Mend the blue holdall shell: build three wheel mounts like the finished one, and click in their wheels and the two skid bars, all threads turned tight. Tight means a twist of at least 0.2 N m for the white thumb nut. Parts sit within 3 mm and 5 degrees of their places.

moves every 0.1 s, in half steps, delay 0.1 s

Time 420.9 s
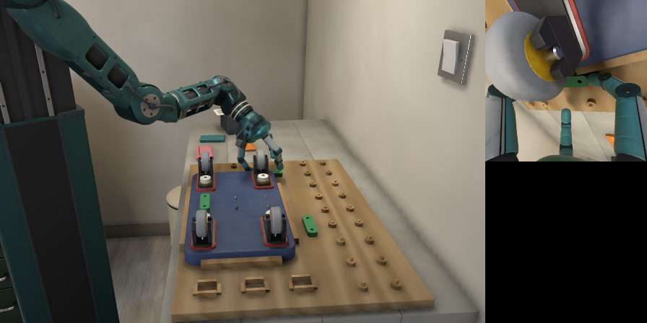C523 R518619518539592506441520578076t500454652i540523653m460523653e441563479

R526500502
R526500502
R525500500
R522498502
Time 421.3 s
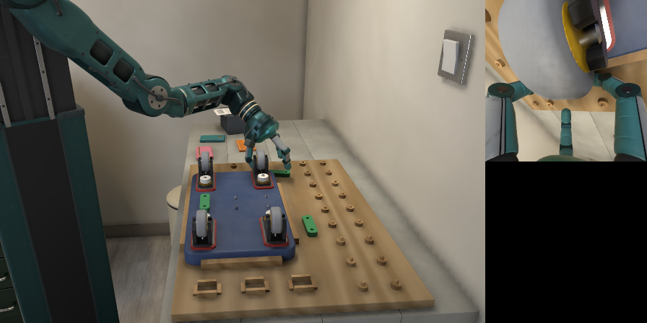C523 R523619519539592506441520578076t500454652i541523653m460523653e445559482

R517498502
R510498501
R504500498
hold
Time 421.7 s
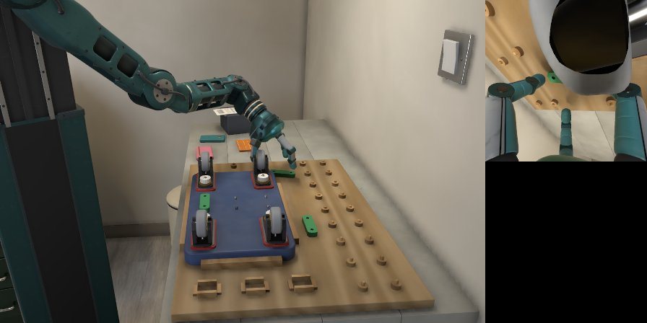C523 R526619519538592506441520578076t500454652i541523653m460523653e448556483

hold
R500488500t500503500i497498500m503498500
R500478500t500508500i493496500m508496500
R500474500t500512500i489494500m511494500
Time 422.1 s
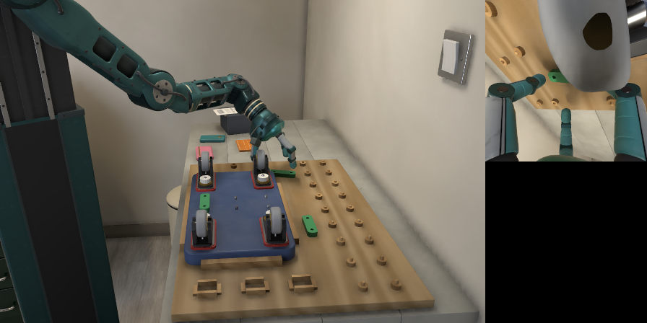C523 R526617519539592506441520578073t500456652i539523653m461523653e448556483

R500476500501498502500t500501500i498499499m502499499
R503468505500488504500t500509498i488493497m512493497
R506458511498474508500t500503500i497498500m503498500
R509450516493448517500t500504500i497498500m503498500
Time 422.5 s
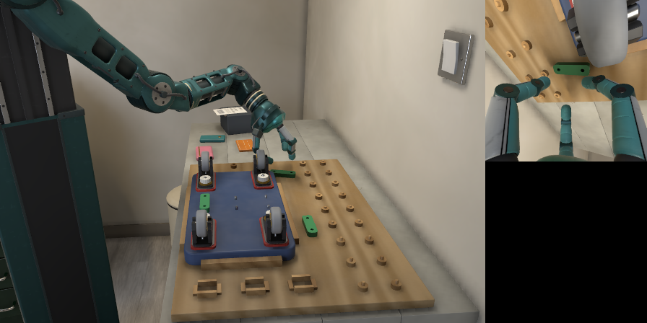C523 R527611520536593508436518575051t500465652i529517651m471517651e448557482

R507452517490424524500t500507498i491495497m509495497
R505474509485408526500t500517494i478487491m522488491
R502506495479402525500t500502500i497498500m503498500
R500538479476406520500t500493503i509505504m491505504
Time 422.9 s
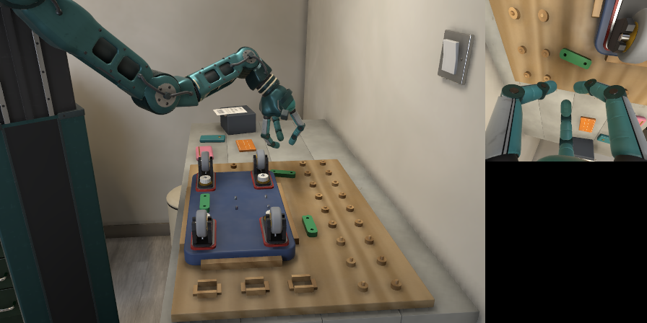C523 R527604523514598513405510528022t500478648i515509647m485509647e451557479

R503556471476414515500
R502556474482436510500
R503542480490462503500
R501524488496482500500
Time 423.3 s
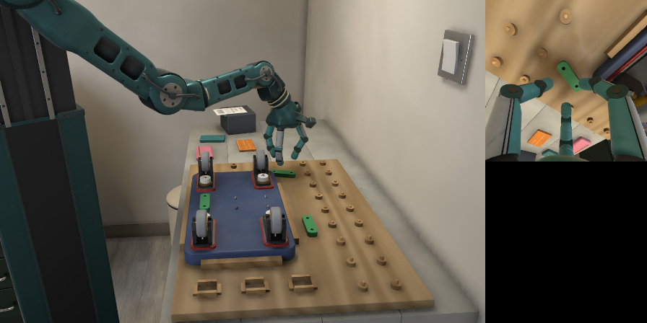C523 R527614518500600501403500474047t500468652i528516653m473516653e456556475

R500508496
hold
hold
hold
R500508500
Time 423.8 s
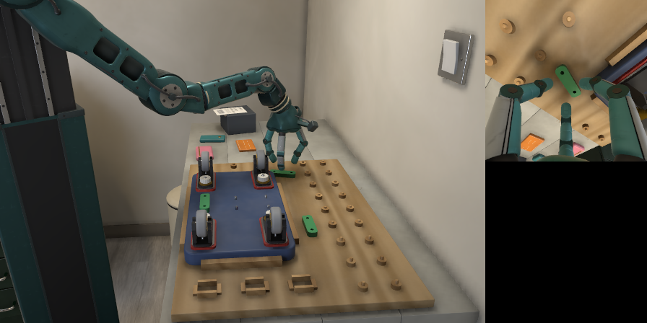C523 R527616517500600500405500470048t500468653i528516653m472516653e456556474

R498516501
R498524501
R500528500
R500526500
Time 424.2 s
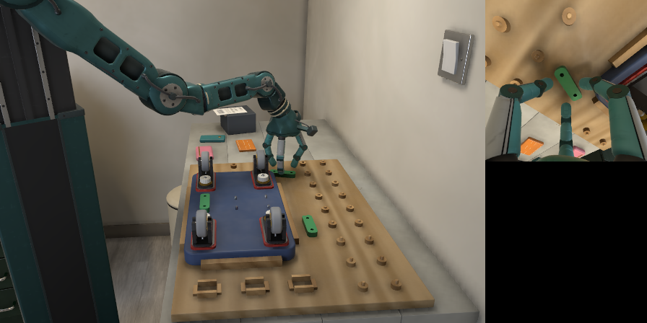C523 R527620517500600500405500470048t500468653i528516653m472516653e456556474

R500518500
R500508500
hold
hold
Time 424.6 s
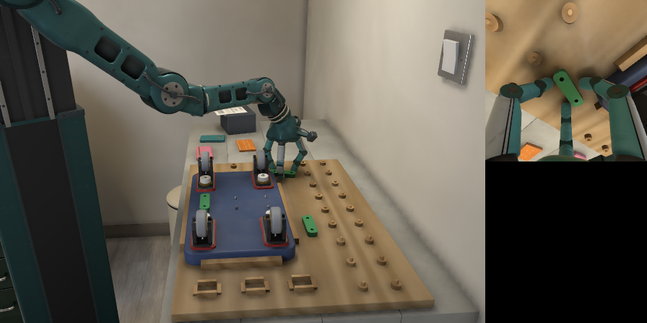C523 R527623517500600500405500470048t500468653i528516653m472516653e457555474

Rt500506500i495497500m505497500
Rt500512500i490494500m510494500
Rt500512500i489494500m511494500
Rt500502499i497498499m503498499
Rt500504497i492496496m507496496
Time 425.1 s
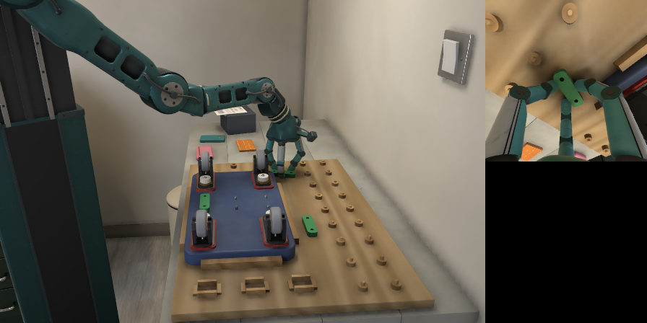C523 R527623517500600500405500470030t500478653i521512654m480511653e457555474

Rt500509495i486492492m512493493
Rt500513495i483490491m516491492
Rt500511496
Rm510494495
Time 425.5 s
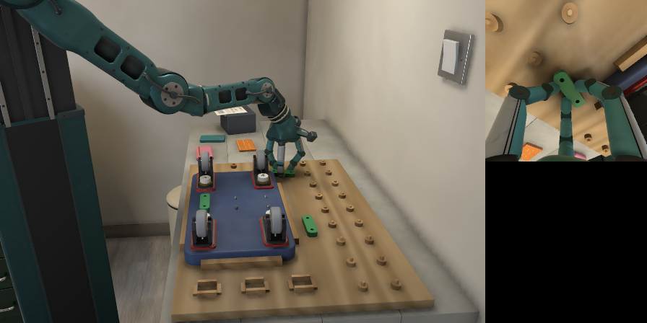C523 R527623517500600500405500470023t500481650i521512652m486508649e457555474

R500498500
R500492500
R500486500
R499480498
